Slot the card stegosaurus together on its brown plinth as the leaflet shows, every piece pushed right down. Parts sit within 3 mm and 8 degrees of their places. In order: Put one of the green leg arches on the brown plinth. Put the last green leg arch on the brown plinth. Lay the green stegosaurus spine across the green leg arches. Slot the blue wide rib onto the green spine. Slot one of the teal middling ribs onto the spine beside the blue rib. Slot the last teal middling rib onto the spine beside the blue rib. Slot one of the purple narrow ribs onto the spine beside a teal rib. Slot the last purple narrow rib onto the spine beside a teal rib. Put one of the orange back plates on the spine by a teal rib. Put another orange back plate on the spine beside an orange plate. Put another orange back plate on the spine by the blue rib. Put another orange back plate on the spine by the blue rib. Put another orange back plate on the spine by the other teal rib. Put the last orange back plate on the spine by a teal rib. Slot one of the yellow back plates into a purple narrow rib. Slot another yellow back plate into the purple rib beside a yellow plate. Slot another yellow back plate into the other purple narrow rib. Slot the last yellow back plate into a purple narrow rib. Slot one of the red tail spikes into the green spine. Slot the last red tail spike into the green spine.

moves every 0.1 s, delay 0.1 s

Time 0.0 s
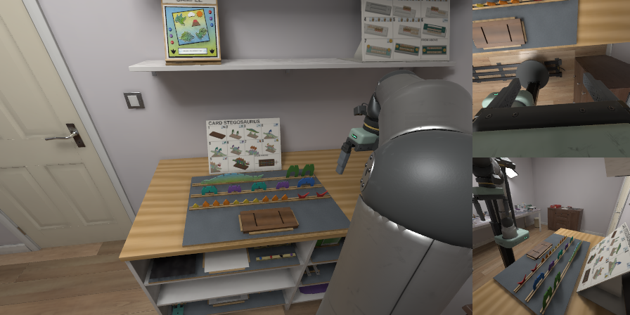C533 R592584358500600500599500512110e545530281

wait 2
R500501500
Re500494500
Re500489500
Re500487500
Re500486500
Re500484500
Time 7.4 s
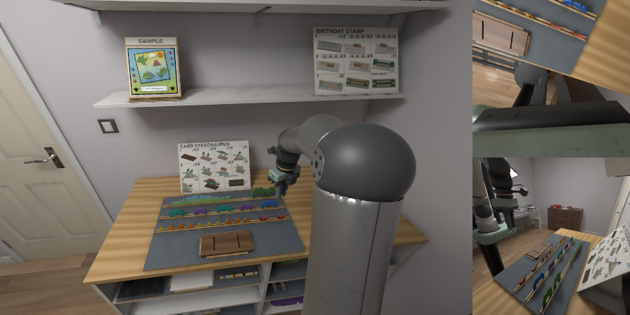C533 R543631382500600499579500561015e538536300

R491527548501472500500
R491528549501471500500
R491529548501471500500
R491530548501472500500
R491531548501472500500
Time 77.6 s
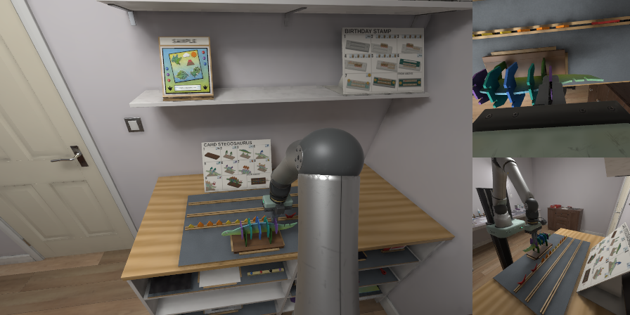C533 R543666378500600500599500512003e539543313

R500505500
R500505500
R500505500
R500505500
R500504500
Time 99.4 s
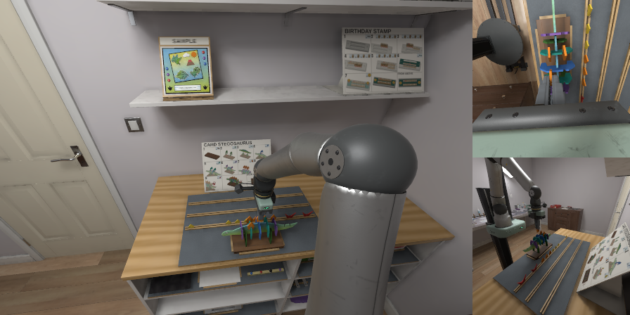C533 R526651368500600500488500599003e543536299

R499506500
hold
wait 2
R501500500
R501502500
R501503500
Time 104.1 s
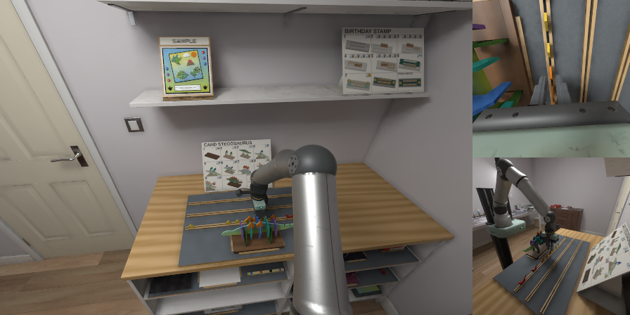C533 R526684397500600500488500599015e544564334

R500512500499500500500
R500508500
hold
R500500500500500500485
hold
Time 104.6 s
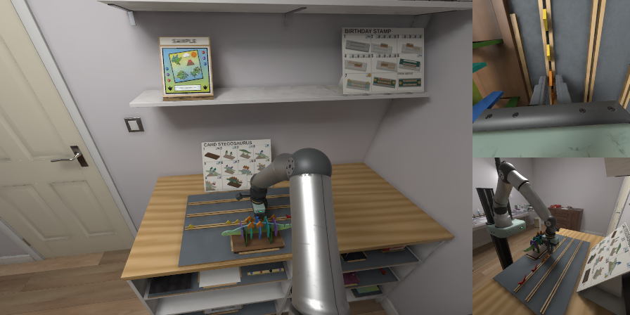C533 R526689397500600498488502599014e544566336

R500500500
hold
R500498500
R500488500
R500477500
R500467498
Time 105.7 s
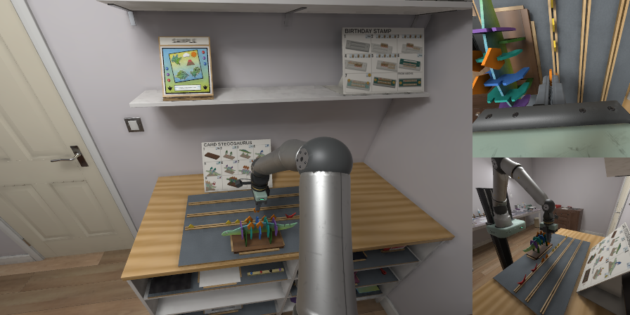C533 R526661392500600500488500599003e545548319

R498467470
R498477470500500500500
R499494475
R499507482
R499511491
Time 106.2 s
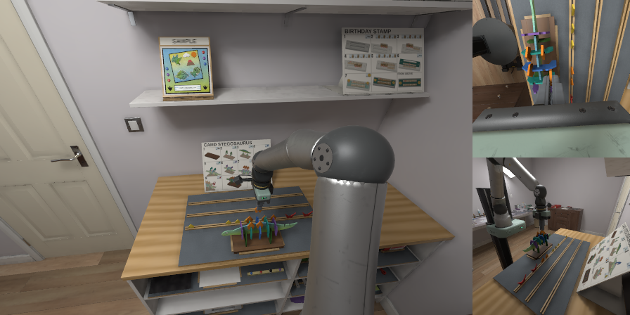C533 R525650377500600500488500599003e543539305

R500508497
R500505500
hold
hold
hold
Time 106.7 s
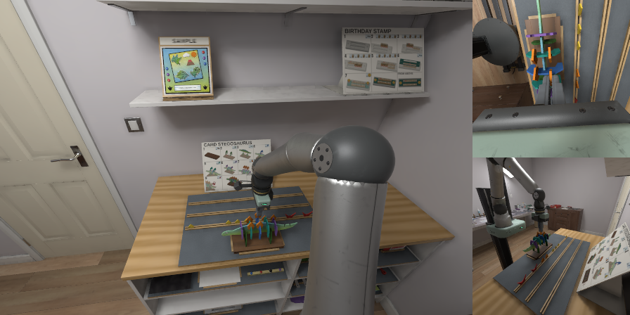C533 R525653375500600500488500599003e543539306

hold
R501501500
R501503499
R501505499
R500505500
R500505501
R500505500
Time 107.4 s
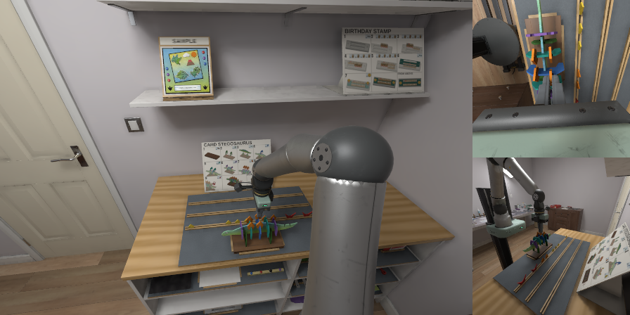C533 R525655375500600500488500599003e544540307

R500505500
R500504500
R500504501
R500505500
R499505500
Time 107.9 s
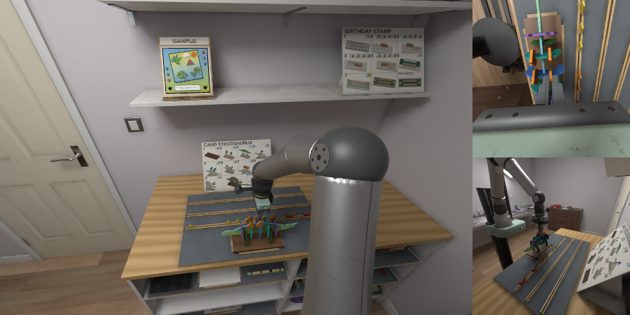C533 R525657375500600500488500599003e544541308

R499505500
R500504500
R500502500
hold
hold
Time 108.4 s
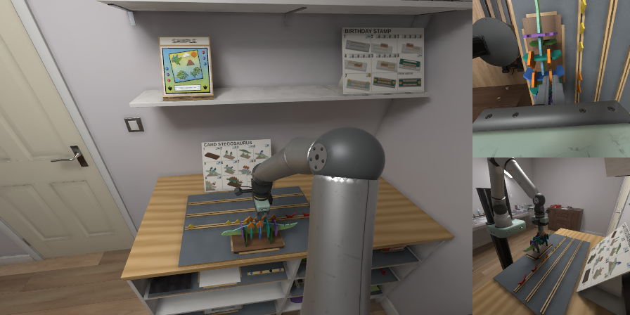C533 R525659375500600500488500599003e544541309

R500501500500500500512
hold
hold
hold
R500493500
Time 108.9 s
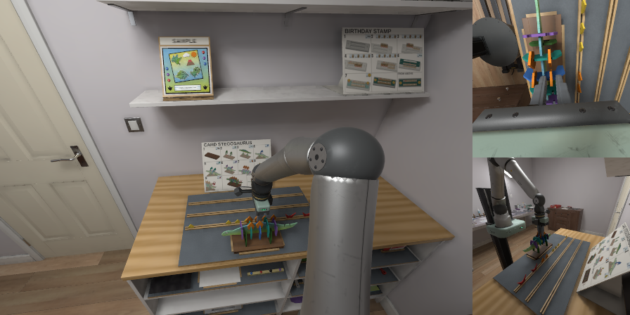C533 R525660375500600500488500599015e544541309

R500483500
R505481509
R514488525
R520504537
R522522541
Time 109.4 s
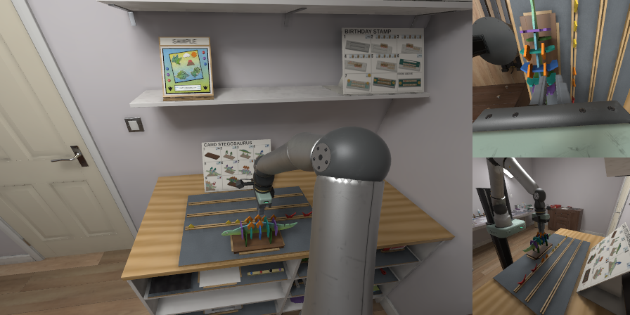C533 R529653383500600500488500599015e546543312

R519536537
R514544527
R509543516
R504537509
R502528504
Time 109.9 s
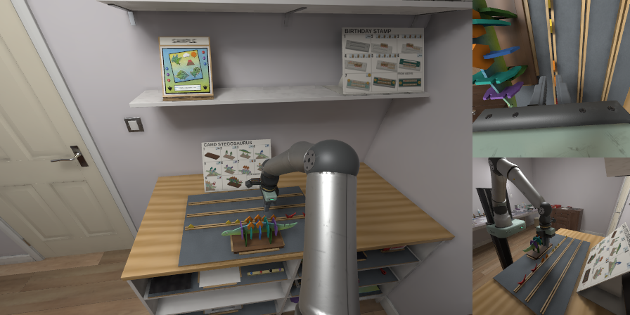C533 R537674398500600500488500599015e550559329

R500519501
R500511500
hold
hold
hold
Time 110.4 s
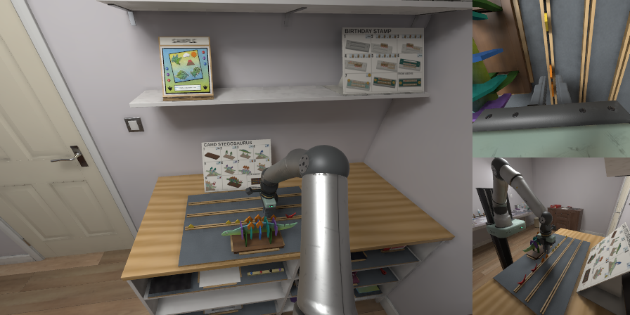C533 R537681398500600500488500599015e550562332

R500505500
R500511500
R500515500
R500515500
R500511500
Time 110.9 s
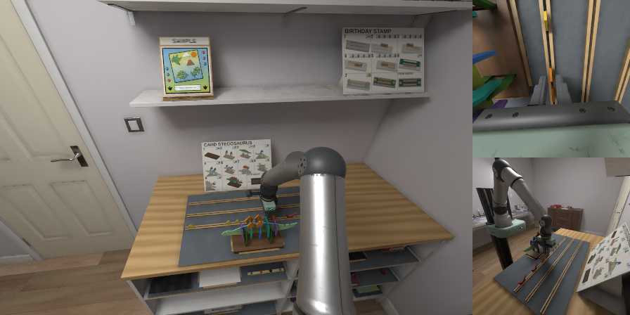C533 R538687398500600500488500599015e550565334

R500507500
hold
R500501500500500500485
hold
hold
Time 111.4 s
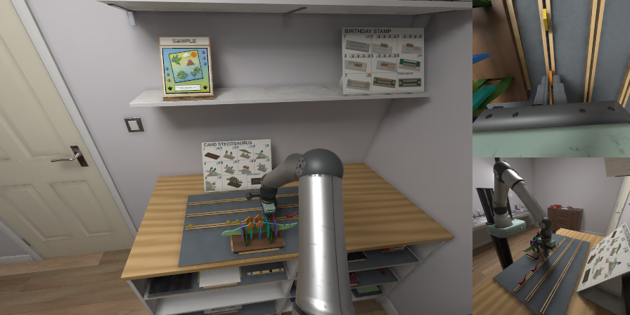C533 R538689398500600500488500599003e550566335

hold
R500498500
R500488500
R500476499
R499465497
R499456495
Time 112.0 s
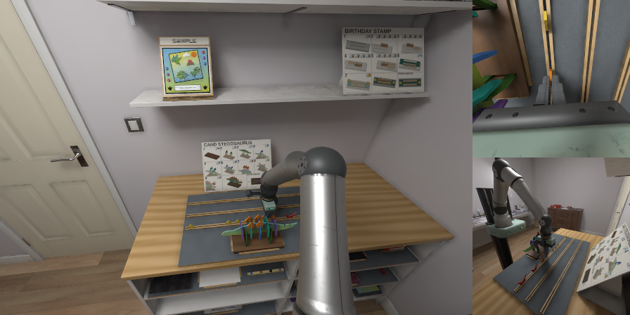C533 R537681398500600500488500599003e550560331

R499450489
R499448481
R498452472
R496459464
R496471459
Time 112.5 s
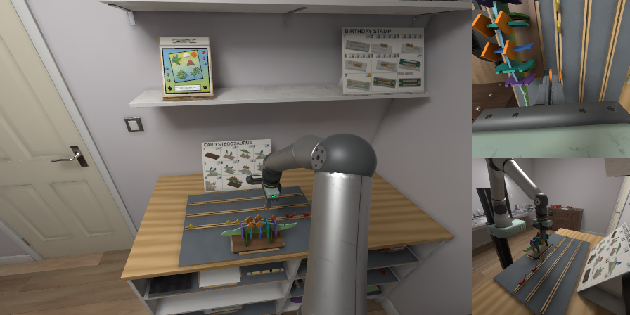C533 R537654387500600501488499599003e549543311

R496484458
R497500465
R498511475
R499514488
R500511496
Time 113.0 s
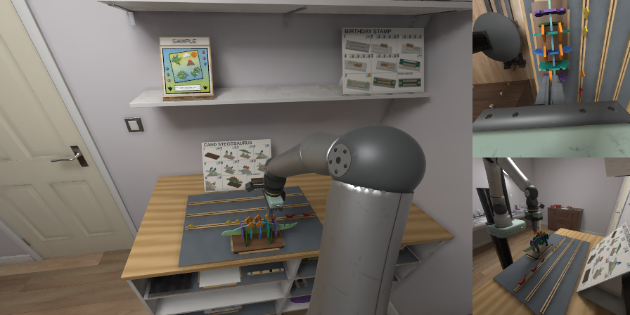C533 R535651369500600500488500599003e546536300

R500506500
R500502500
hold
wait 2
R500502500
R500503500
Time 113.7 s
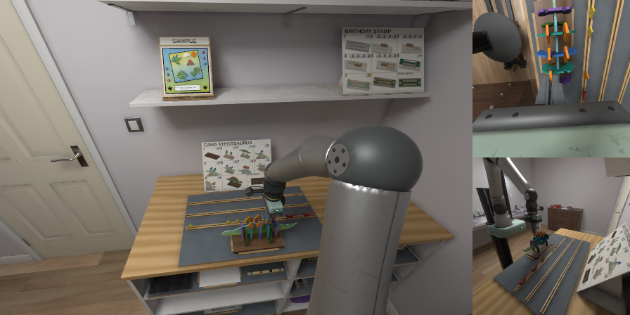C533 R535654369500600500488500599003e547537301

R500504500
R500505500
R500505500
R500505500
R500505500
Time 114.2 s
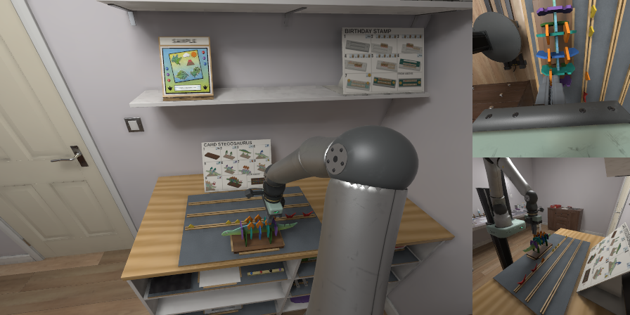C533 R535656369500600500488500599003e547538302

R500505500
R500505500
R500505500
R500504500
R500504500
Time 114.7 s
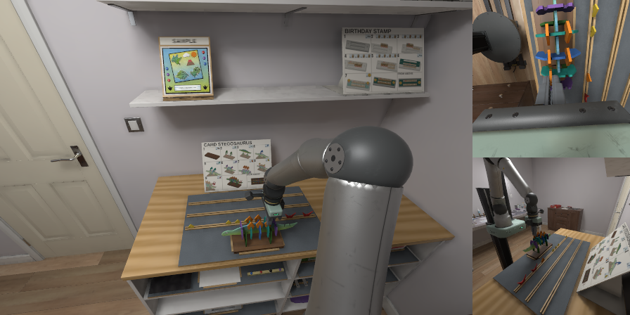C533 R535659369500600500488500599003e547538304

R500504500
R500503500
hold
R500501500
hold
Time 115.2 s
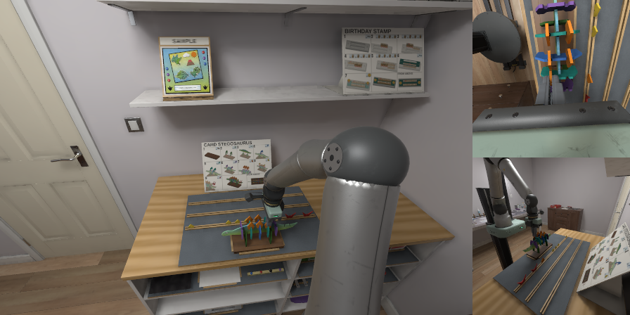C533 R535660369500600500488500599003e547539305

hold
R500501500500500500512
hold
hold
hold
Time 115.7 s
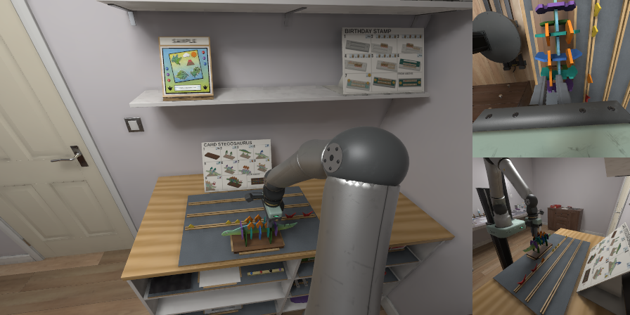C533 R535661369500600500488500599015e547539305

R500497500
R500488500
R501479503
R507480515
R513489529
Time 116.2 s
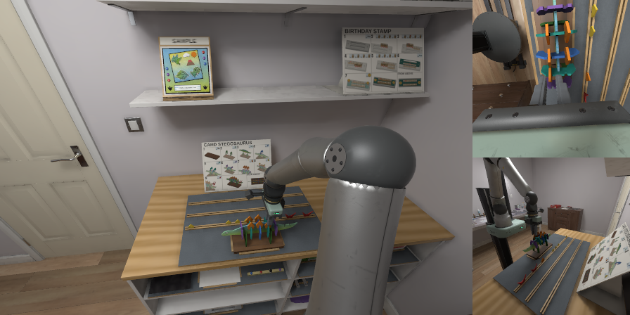C533 R535654370500600500488500599015e547538303

R517505539
R519519542
R518529541
R516534536
R513536528
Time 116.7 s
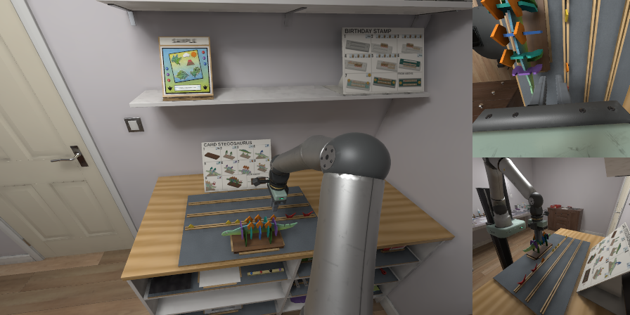C533 R545662391500600500488500599015e554551321

R509536520
R505532512
R502525506
R501517502
R500511500
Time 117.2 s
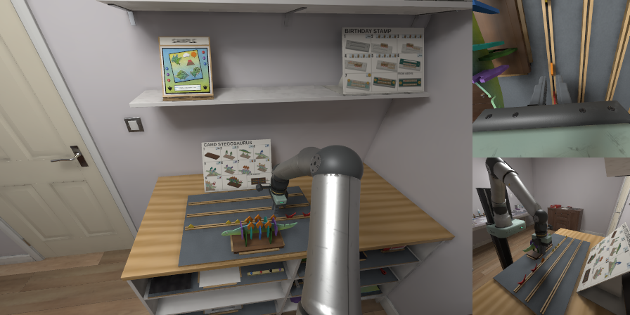C533 R548679399500600500488500599015e556562331

R500505500
hold
hold
R500505500
R500511500
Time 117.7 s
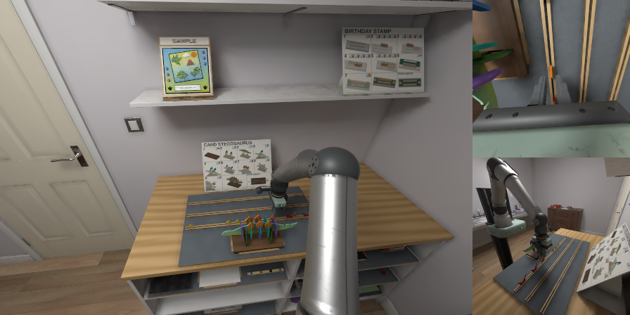C533 R548681400500600500488500599015e556563332

R501515500
R501515500
R500512500
R499507501
hold
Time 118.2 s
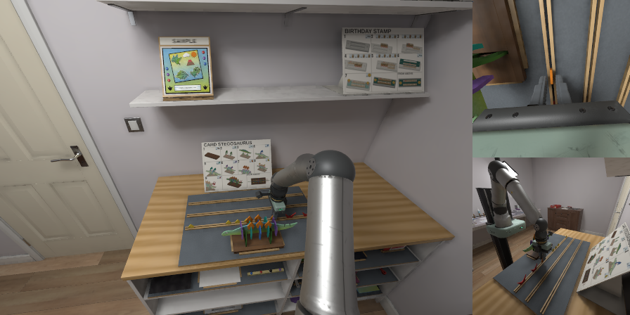C533 R549688399500600500488500599015e556567335

R500501500500500500485
hold
hold
hold
R500498500
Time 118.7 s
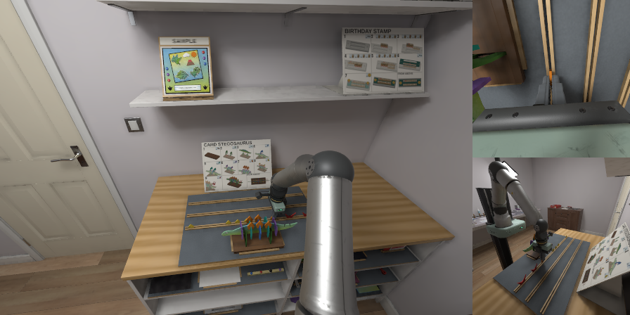C533 R549689400500600500488500599003e556567335

R500489500
R499477500
R499466498
R498460495
R494456489
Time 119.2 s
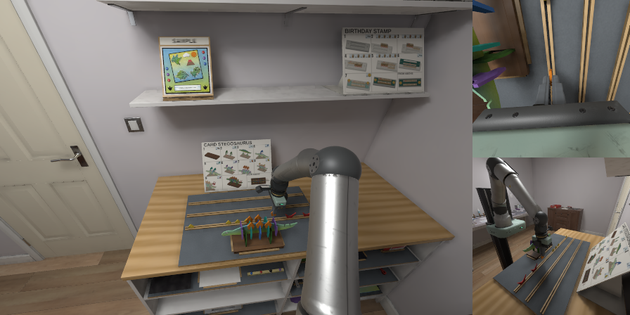C533 R548674399500600500488500599003e555559328

R489454483
R484457476
R481463471
R481473469
R482482470
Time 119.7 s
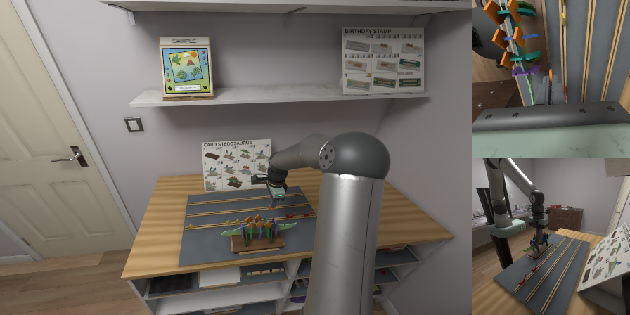C533 R540653385500600501488499599003e550543311

R484493475
R487502481
R493507490
R497508496
R500505500
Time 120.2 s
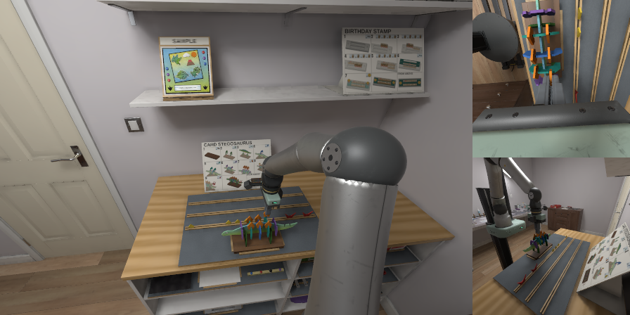C533 R534653376500600500488500599003e547539306

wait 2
R500500500
hold
R500501499
R501502499
R501504499
R500505500
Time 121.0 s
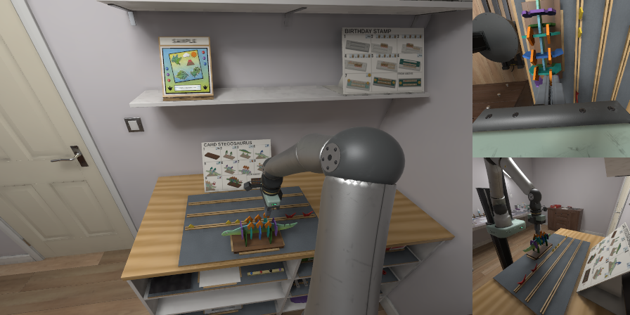C533 R534654376500600500488500599003e547540306

R500505500
R500505500
R500505500
R500505500
R500505500
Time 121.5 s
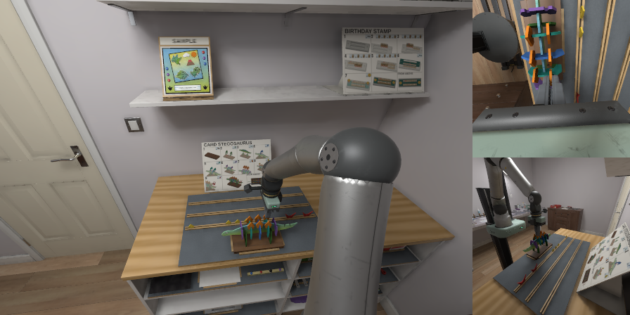C533 R534657376500600500488500599003e547541308

R499505500
R499505501
R500504501
R500503500
R500503500
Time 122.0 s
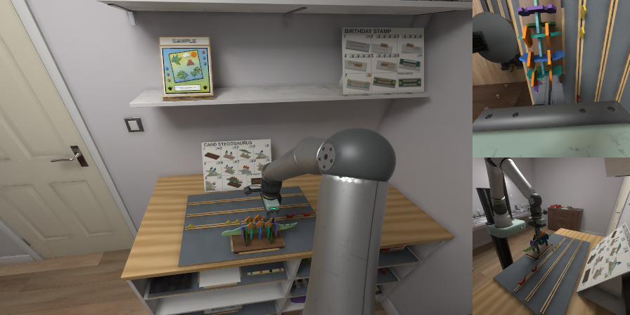C533 R534660376500600500488500599003e548542309

R500502500
hold
hold
hold
R500500500500500500512
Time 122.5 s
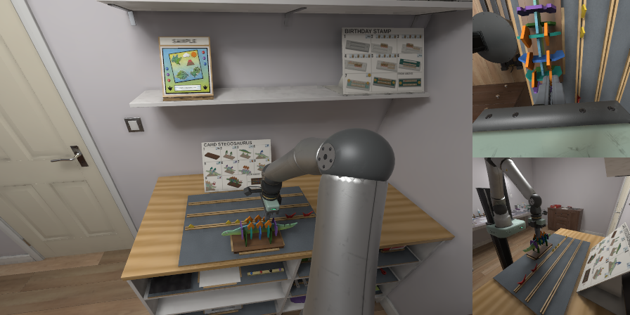C533 R534660376500600500488500599003e548542310

hold
hold
R500491500
R499480500
R489472501
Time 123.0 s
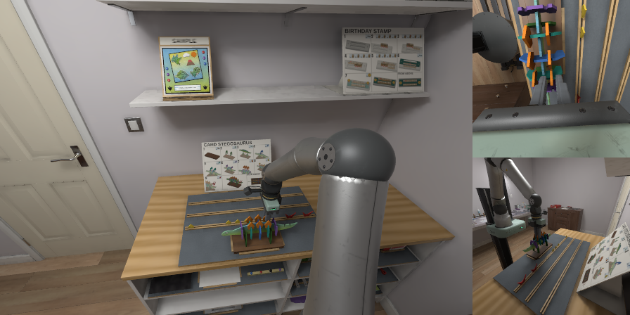C533 R534657376500600500488500599015e547540307

R477469503
R461479506
R447495507
R441509508
R441516508
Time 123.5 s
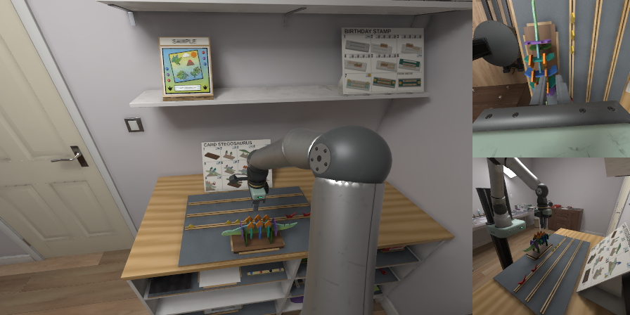C533 R514648379500600500488500599015e539541309

R443520508
R444522508
R445524507
R446526507
R446528507
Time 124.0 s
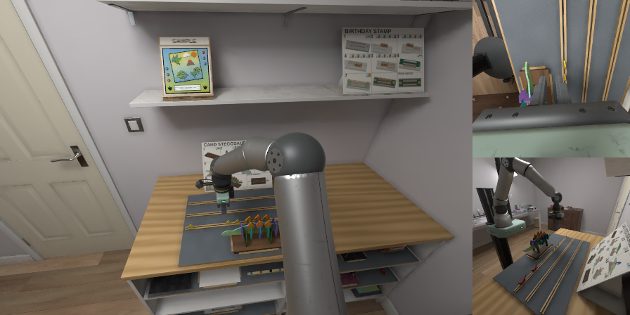C533 R482660383500600500488500599015e523552323

R447529507
R450530507
R454529506
R463526505
R472522504
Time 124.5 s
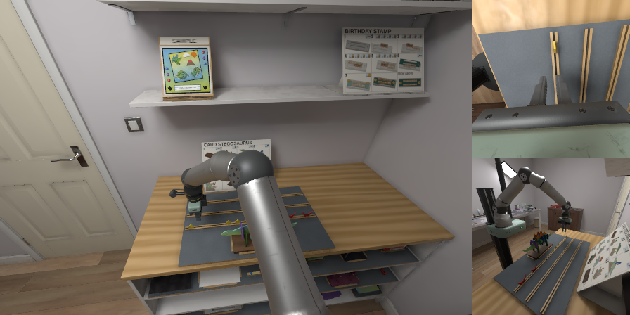C533 R455676386501600500488500599015e506569333

R483517503
R492513502
R497507501
R499502500
hold
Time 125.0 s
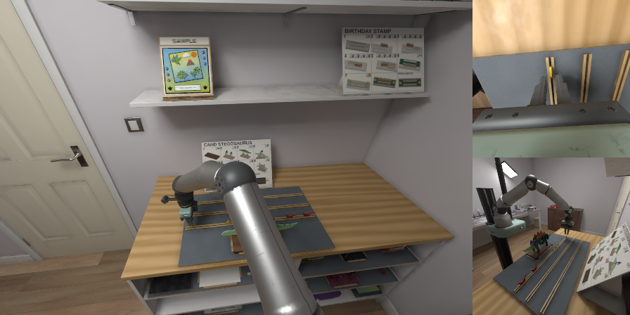C533 R448683388500600500488500599015e502575335

hold
R500506501
R500513500
R500514500
R500509500
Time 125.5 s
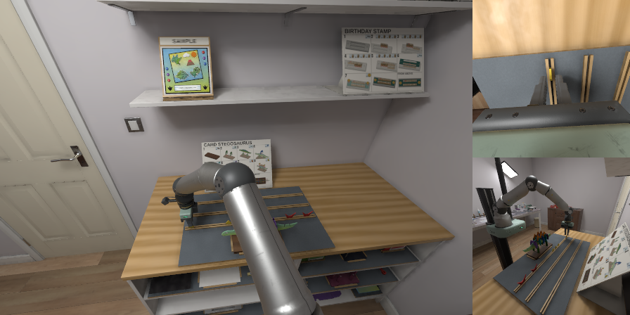C533 R448687387500600500488500599015e501577336

R500504500
R500502500500500500485
hold
hold
hold
